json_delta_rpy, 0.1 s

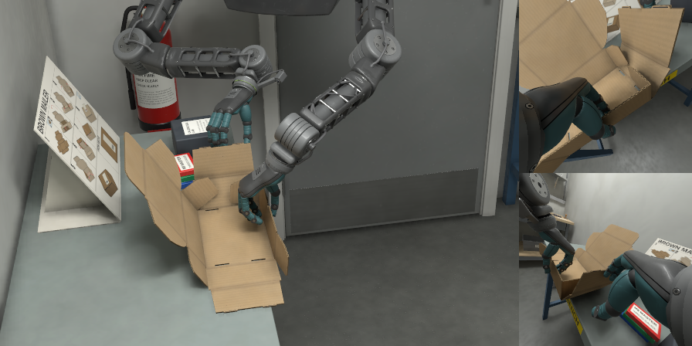R 509 23 937, 44 13 -89, 85 -38 36, 66, tips 16 6 124, 21 87 125, 4 87 125, -13 88 122. L 667 136 858, -7 8 -99, -37 92 10, 19, tips 15 -21 125, 21 -53 126, 4 -58 126, -13 -53 122. Base. Camera 2157 675 1897, -81 -29 -51, -31 95 -5

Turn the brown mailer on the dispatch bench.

{"right": {"position": {"x": -5.1, "y": 4.4, "z": 4.8}, "rotation": {"roll": -3.5, "pitch": 2.7, "yaw": 7.6}}, "left": {"position": {"x": 1.3, "y": 0.8, "z": 0.0}, "rotation": {"roll": -0.1, "pitch": -0.8, "yaw": -1.9}, "grip": 0.16, "middle": {"middle_x": 0.0, "middle_y": 1.6, "middle_z": 0.1}, "ring": {"ring_x": 0.0, "ring_y": 0.9, "ring_z": 0.1}}}
